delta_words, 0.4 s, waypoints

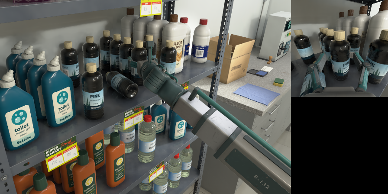R -8 362 1019, -25 2 97, 97 0 25, 78. Base. Camera 1756, 2 46 89, 100 -3 0

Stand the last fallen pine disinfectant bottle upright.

R left 27 down 10 near 35 tipnear 18 ccw 6 tipright 9 B500499500
